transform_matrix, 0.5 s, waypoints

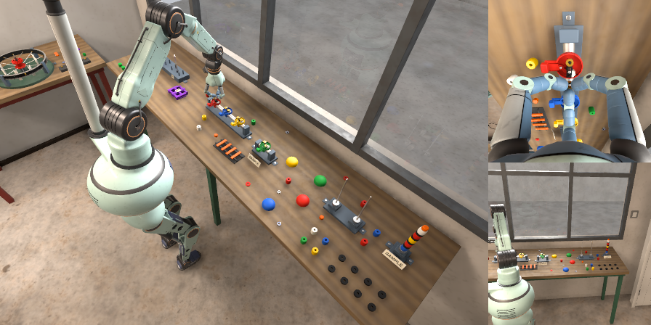R 500 167 105, 1 0 -100, 86 -51 1, 7, tips 0 -11 132, 10 5 132, -11 5 132. Base. Camera -192 -851 1021, 42 49 -76, 76 -65 0
matrix: 0.514 0.858 0.013 0.500 0.858 -0.514 0.004 0.167 0.010 0.009 -1.000 0.105; gripper: 0.007; thumb: 0.000 -0.011 0.132; index: 0.010 0.005 0.132; middle: -0.011 0.005 0.132
base: 0.000 0.000 0.000

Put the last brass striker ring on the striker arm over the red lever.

matrix: 0.514 0.858 0.013 0.500 0.858 -0.514 0.004 0.167 0.010 0.009 -1.000 0.089; gripper: 0.003; thumb: 0.000 -0.010 0.131; index: 0.008 0.004 0.130; middle: -0.009 0.004 0.131
